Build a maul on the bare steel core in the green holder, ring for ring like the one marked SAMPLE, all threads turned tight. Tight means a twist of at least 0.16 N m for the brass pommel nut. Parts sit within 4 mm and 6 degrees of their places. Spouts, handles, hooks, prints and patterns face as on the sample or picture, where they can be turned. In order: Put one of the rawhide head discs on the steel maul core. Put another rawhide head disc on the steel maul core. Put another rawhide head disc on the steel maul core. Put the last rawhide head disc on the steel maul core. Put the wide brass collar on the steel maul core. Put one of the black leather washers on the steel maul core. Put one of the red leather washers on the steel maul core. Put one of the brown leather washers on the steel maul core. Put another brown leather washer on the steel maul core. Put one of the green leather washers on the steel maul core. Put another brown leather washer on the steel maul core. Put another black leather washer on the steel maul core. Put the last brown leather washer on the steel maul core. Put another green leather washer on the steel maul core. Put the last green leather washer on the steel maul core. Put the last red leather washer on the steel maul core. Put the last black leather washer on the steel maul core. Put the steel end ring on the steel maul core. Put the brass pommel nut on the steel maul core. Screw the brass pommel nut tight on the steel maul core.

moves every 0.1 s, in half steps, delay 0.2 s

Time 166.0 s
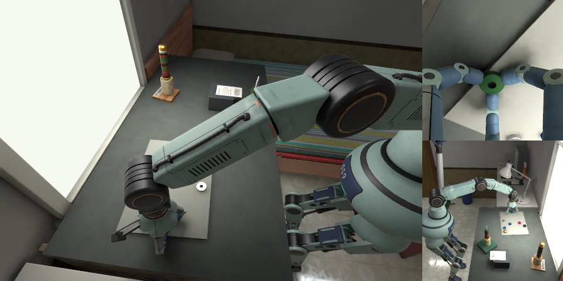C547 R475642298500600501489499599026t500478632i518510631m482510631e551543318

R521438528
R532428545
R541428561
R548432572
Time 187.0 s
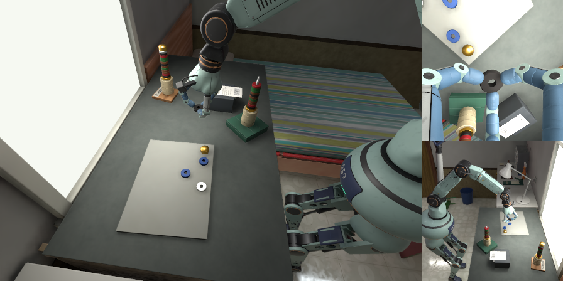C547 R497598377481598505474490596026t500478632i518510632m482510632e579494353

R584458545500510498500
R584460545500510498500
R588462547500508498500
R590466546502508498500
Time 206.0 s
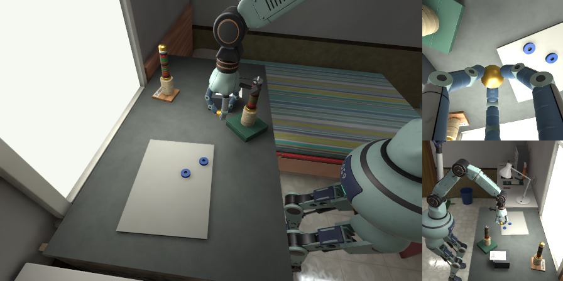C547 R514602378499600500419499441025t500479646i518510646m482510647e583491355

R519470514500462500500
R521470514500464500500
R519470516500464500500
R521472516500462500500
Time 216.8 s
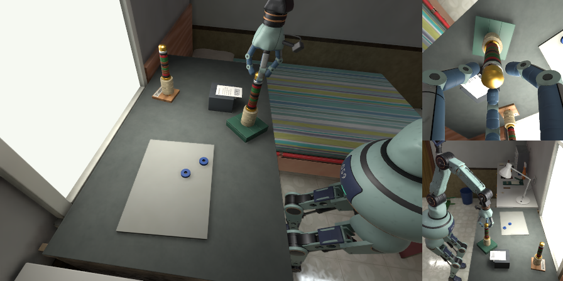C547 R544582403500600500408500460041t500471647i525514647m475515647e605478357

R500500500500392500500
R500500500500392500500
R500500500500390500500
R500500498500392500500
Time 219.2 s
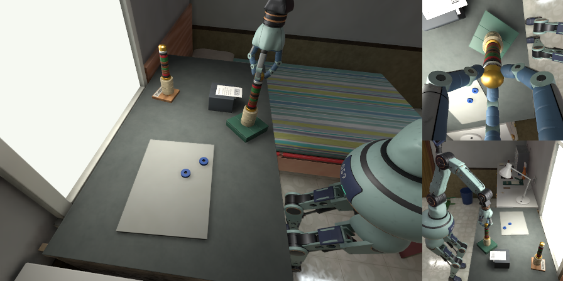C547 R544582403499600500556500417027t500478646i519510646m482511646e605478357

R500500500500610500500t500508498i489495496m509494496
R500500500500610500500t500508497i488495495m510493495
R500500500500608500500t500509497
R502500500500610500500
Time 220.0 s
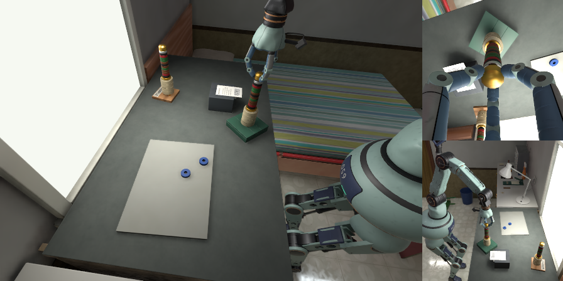C547 R544582403500600501415500447026t500479646i519511647m483511646e605478357

R500500500500610500500
R500500500498608500500
R500500500498608500500
R500500500500610500500
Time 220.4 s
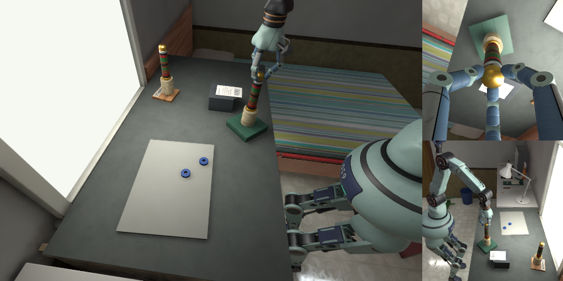C547 R544582403500600500404500527026t500479647i519511647m482511646e605478357

R500500498500608500500
R500500498500610500500
R500500500500610500500
R500500500498608500500
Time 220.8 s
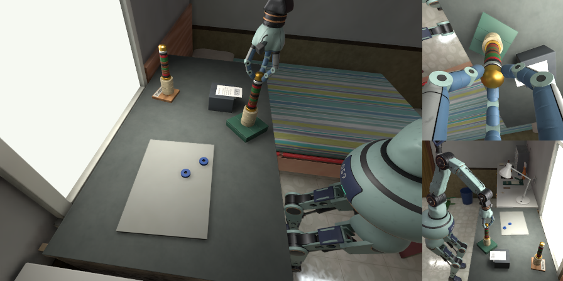C547 R544582403500600500454500589026t500479647i518511647m482511646e605478357

R500500500498608500500
R500500500500610500500
R500500500500610500500
R500500500500610500500
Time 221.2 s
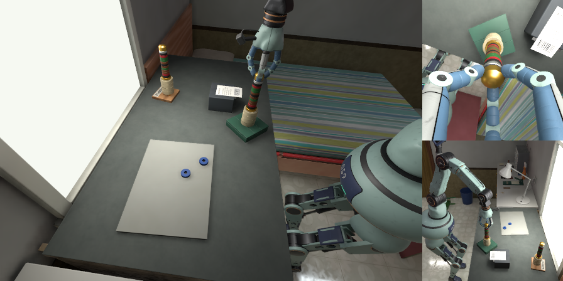C547 R544582403500600499534501594026t500479647i518511647m482511646e605478357

R500500500500608500500
R500500500500610500500
R500500500500608500500
R500500500500608498500
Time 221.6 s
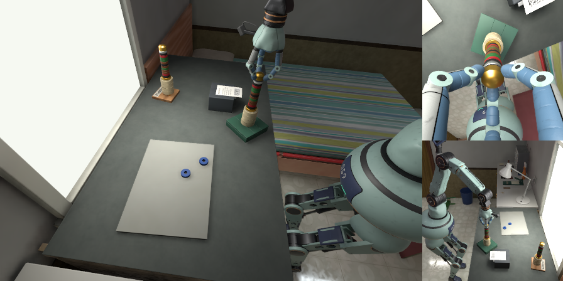C547 R544582403500600500593500537026t500479647i518511647m482511646e605478357

R500500500500584500500
R500500500500540500500
Rt500507497i490495496m509494496
Rt500506498i492496497m507495497
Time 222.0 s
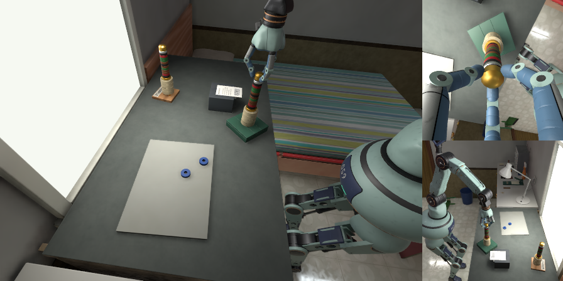C547 R544582403500600500593500463026t500479647i518511647m482510646e605478357

R500500500500500500500
Rt500503498i496498498m504497498
Rt500501500i499500500m501500500
Rt500498500i502501500m498501500
Rt500496500i503502500m496502500
Rt500493500i506503500m494503500
Rt500495500i505503500
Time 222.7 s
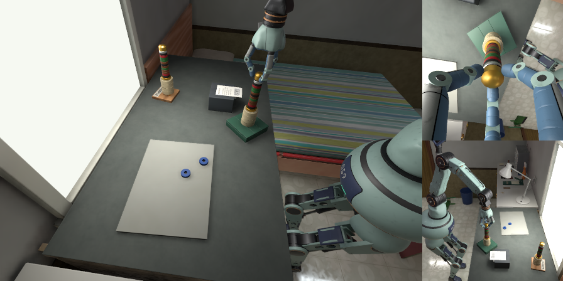C547 R544582403500600500592500460030t500477647i520511647m481512647e605478357

Ri503502500
hold
R500500500500476500500
R500500500500432500500
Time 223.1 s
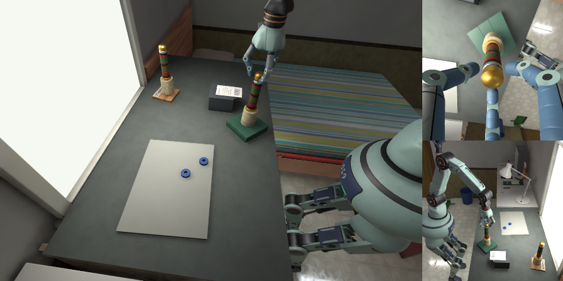C547 R544582403500600500592500460041t500471647i525514647m476514647e605478357

R500500500500402500500
R500498500500392500500
R500498500500390500500
R500500500500392500500
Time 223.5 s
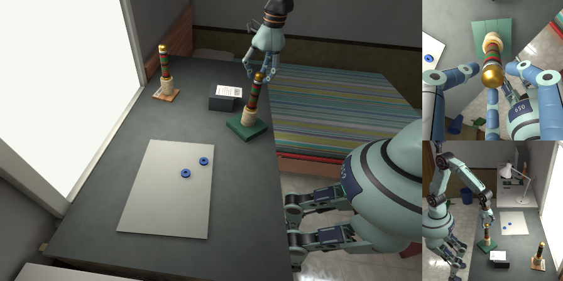C547 R544582403500600500599500513042t500471647i525514647m475514647e605478357

R500500500500392500500
R500500500500392502500
R500500500500392502500
R500500500500392500500
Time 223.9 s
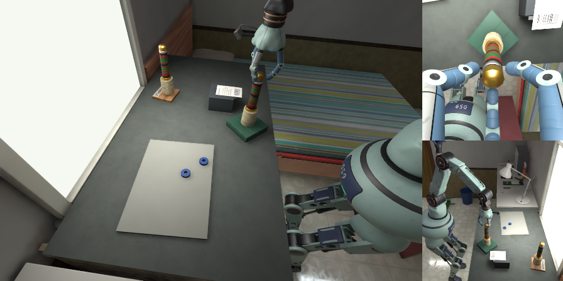C547 R544582403500600500557500582042t500471647i525514647m475514647e605478357

R500500500500390500500
R500500500500392500500
R500500500500392500500
R500500500500392500500
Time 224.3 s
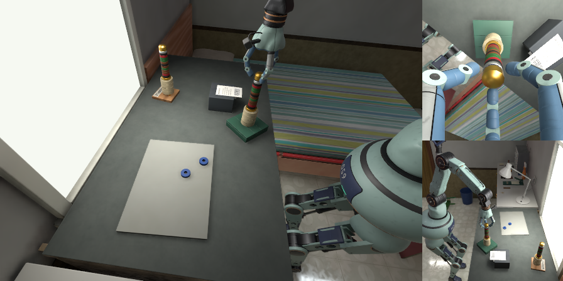C547 R544582403500600500478500598042t500471647i525514647m475514647e605478357

R500500500500394500500
R500500500502390500500
R500500500502392500500
R500498500500392500500
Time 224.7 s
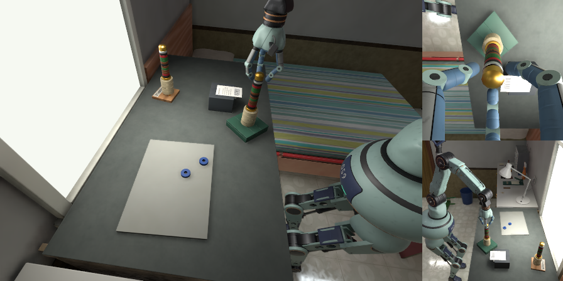C547 R544582403500600500414500550042t500471647i525514647m475514647e605478357

R498500500500392500500
R500500500500390500500
R500500500500392500500
R500500500500390500500
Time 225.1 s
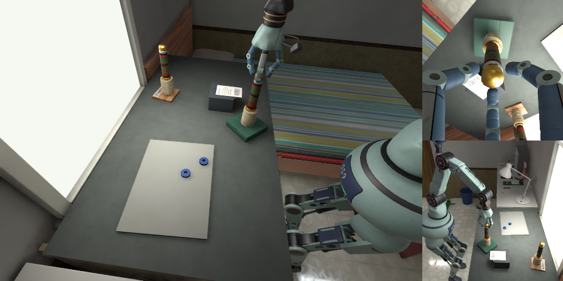C547 R544582403500600500404500471042t500471647i525514647m475514647e605478357

R500500500500390500500
R500500500500390500500
R500500500500392500500
R500500500500392500500
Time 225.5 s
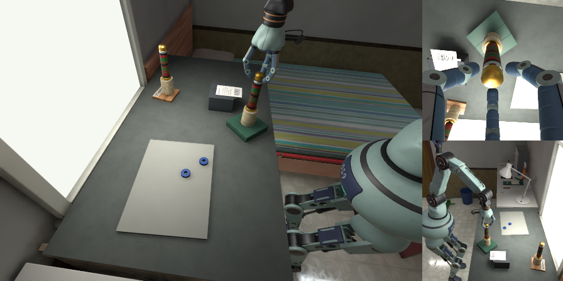C547 R544582403500600500458500409042t500471647i525514647m475514647e605478357

R500498500500392502500
R500498500500392502500
R500500500502416500500
R500500500502460500500
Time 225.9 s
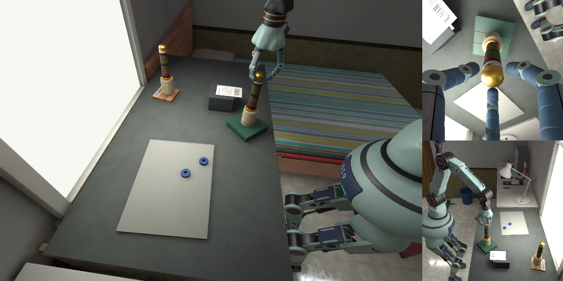C547 R544582403500600500538500408042t500471647i525514647m475514647e605478357

hold
hold
hold
Rt500506500i495497500m505497500
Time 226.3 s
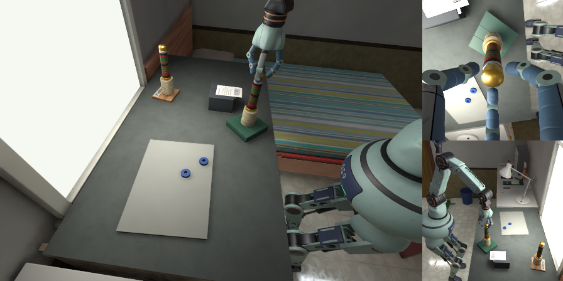C547 R544582403500600500563500422042t500471647i525514647m475514647e605478357

hold
Rt500506500i495497500m505497500
Rt500506500i495497500m505497500
Rt500506500i495497500m505497500
Rt500502499i498499499m502499499
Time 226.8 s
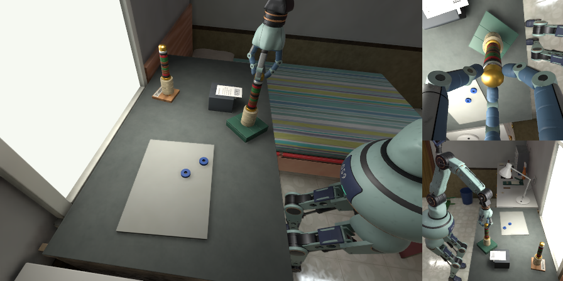C547 R544582403500600500562500422030t500477647i520512647m480512647e605478357

Rt500504498i494496497m506496497
R500502500t500508496i490494495m510494495
Rt500510496i488493494m512493494
hold
R500500500500524500500t500509496
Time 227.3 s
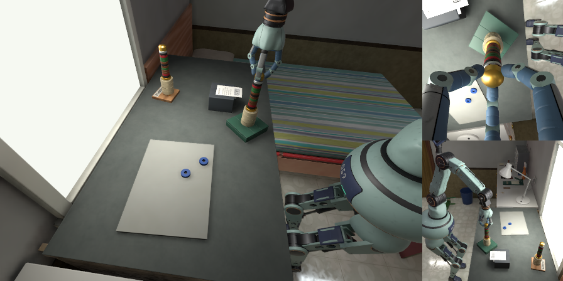C547 R544582403500600500562500422027t500479647i519511647m482511647e605478357

R500500500500568500500
R500500500500598500500
R500500500498608500500
R500500500498608500500
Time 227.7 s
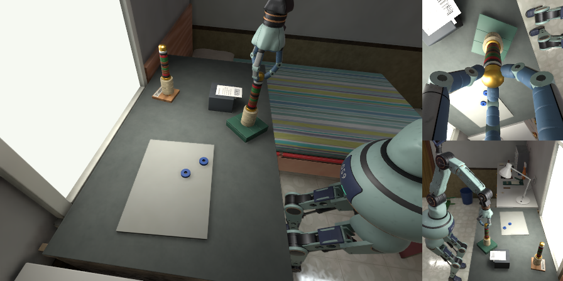C547 R544582403500600501532501405026t500479647i519510647m482511647e605478357

R500500500500608500500
R500500500500610500500
R500500500500610500500
R500500500498610500500
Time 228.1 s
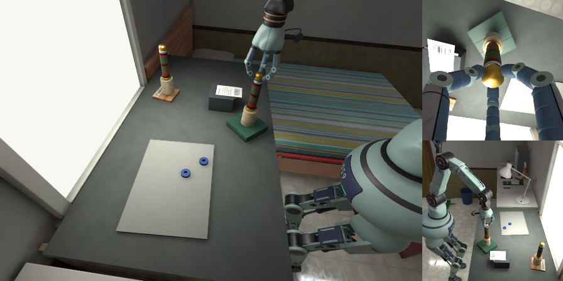C547 R544582403500600500453500412026t500479647i519510647m482511647e605478357

R500500498498608500500
R500500500500608498500
R500500500500608498500
R500500500500610500500
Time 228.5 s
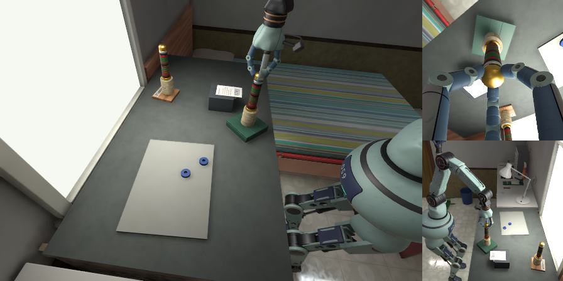C547 R544582403500600500403500475026t500479646i519510647m482511647e605478357

R500500500500608500500i488495495m510492495
R500500500500608500500
R500500498500610500500
R500500500500608502500
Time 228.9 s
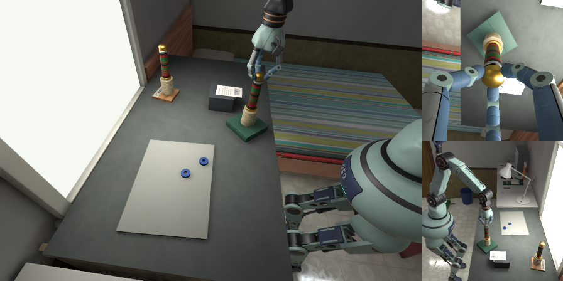C547 R544582403501600500416500555026t500479646i519510647m482511647e605478357

R500500500500610502500
R500500500498610500500
R500500500498610500500
R500500500500608500500
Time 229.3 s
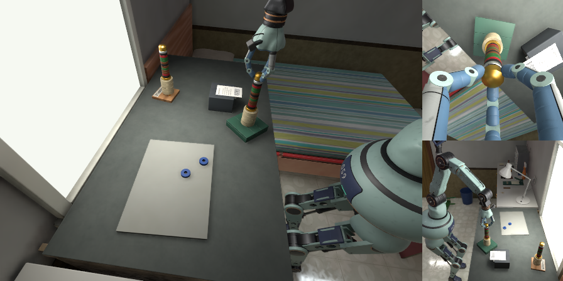C547 R544582403500600500484500599026t500479646i518511647m482510647e605478357

R500500500500608500500
R500500500500610500500
R500500500500608500500
R500500500500608500500
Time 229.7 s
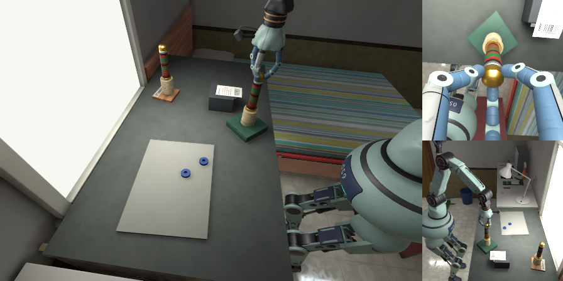C547 R544582403500600500562500578026t500479646i518511647m482510647e605478357

R500500500500610500500
R500500500500608500500
R500500500498608500500
R500500500498584500500
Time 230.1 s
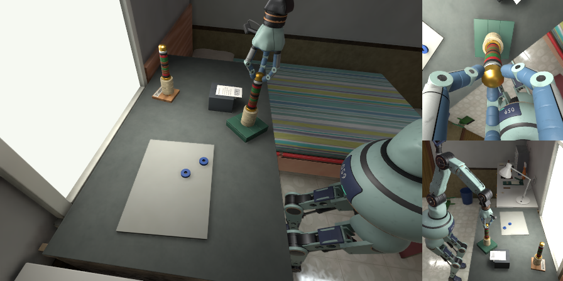C547 R544582403500600500600500508026t500479646i518511647m482510647e605478357

R500500500500538498500
hold
R500500500500502500500
hold
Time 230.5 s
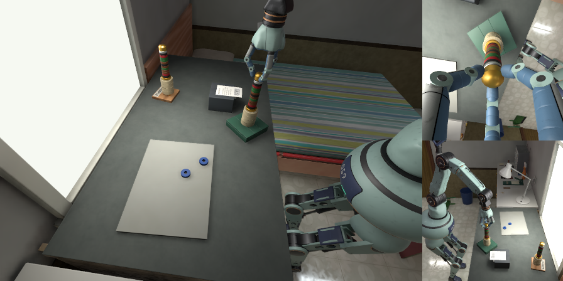C547 R544582403500600500592500460026t500479646i518511647m482510647e605478357

hold
Rt500504498i494497497m505496497
Rt500501500i499500500m501500500
Rt500498500i502501500m498501500
Rt500496500i504502500m497502500
Rt500493500i506503500m494503500
hold
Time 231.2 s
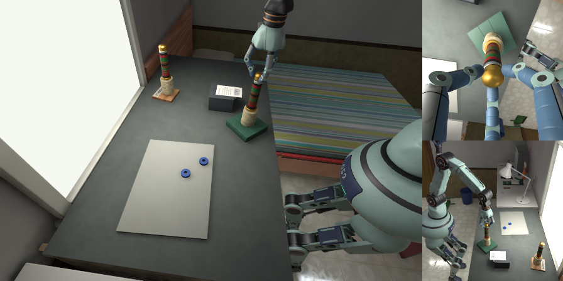C547 R544582403500600500592500460030t500477647i520512647m480511647e605478357

Rt500497500i503502500
hold
R500500500500474500500
R500500500500430500500
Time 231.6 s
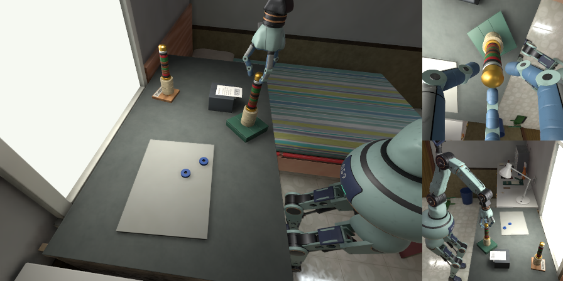C547 R544582403500600500592500460041t500471647i525514647m475514647e605478357

R500500500500402500500
R500500500500392500500
R500500500500392502500
R500500500500390502500
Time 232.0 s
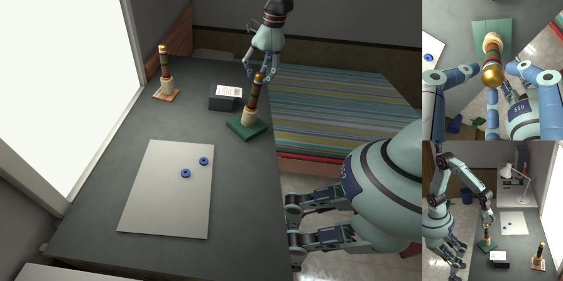C547 R544582403500600500599500513042t500471647i525514647m475514647e605478357

R500500500500392500500
R500500500500392500500
R500500500500390500500
R500500500500392500500
